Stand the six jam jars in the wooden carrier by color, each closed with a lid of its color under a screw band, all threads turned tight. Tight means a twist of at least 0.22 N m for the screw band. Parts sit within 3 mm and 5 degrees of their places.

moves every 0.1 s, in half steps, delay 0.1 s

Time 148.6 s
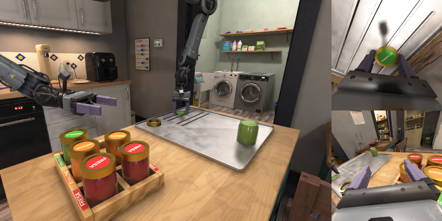C518 R451535388598510481481500402094e333474383 L523575491500600500405500531063e548433493

L510466484500498500500
L527460459500488500500
L543464435500478500500
L551468420500466500500
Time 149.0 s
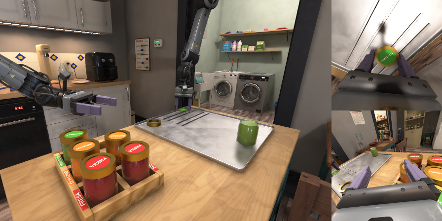C518 R451535388598510481481500402094e333474383 L529567483500600500403500522063e550425495

L552470418500458500500
L554472417500456500500
L555474415500456500500
L555476415500456500500
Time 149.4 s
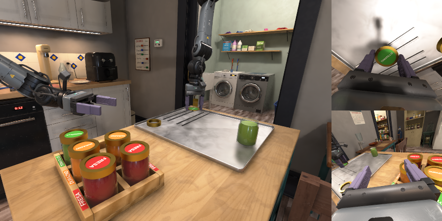C518 R451535388598510481481500402094e333474383 L541560464500600500401500489063e552421492

L552478416500456500500
L552478416500456500500
L555478415500456500500e510506459
L555478415502456500500
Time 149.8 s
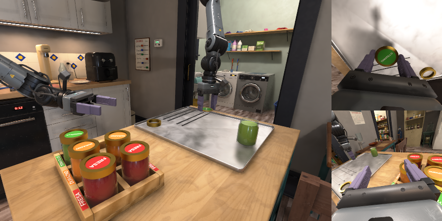C518 R451535388598510481481500402094e333474383 L553555445500600499410499456063e554422486

L556478415502456499500
L554480417500456498500
R500500500 L552480416500456500500
L555480415500456500500
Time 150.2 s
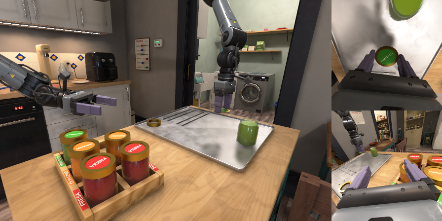C518 R451535388598510481481500402094e333474383 L565551426500600500430500428063e556425475

L554480417500456500500
L549482422500456500500
L544484431500458498500
L534488447500466498500
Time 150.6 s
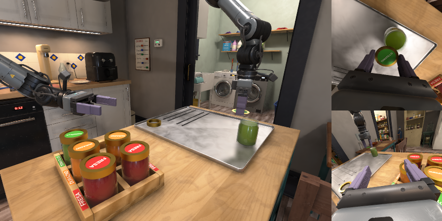C518 R451535388598510481481500402094e333474383 L576546409500600500458500409063e555429462

L524490463500476500500
L513494481500488500500
hold
hold
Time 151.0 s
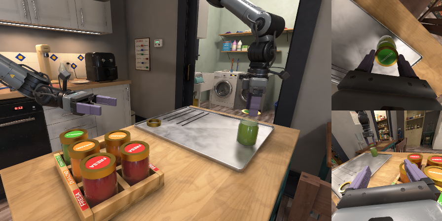C518 R451535388598510481481500402094e333474383 L580545404500600500469500405063e554430456

hold
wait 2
L500502502
hold
hold
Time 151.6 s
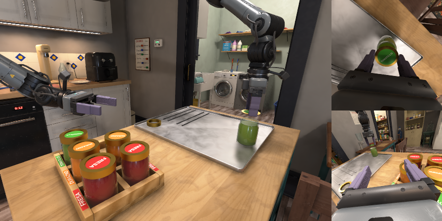C518 R451535388598510481481500402094e333474383 L580545404500600500469500405063e554431457

hold
L500512500
L502524500
L500530500
L500530500
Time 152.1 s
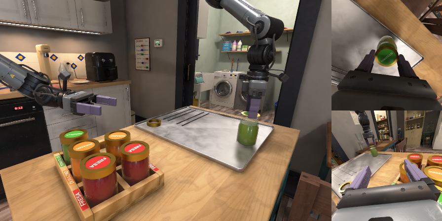C518 R451535388598510481481500402094e333474383 L580549404500600500469500405063e553433455

L500522500
L500510498500498500513
L500504500
L500502500500500500500
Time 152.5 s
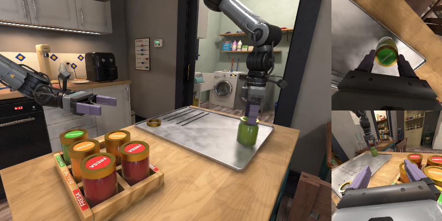C518 R451535388598510481481500402094e333474383 L580553404500600500469500405063e552435453

hold
hold
hold
L498496501
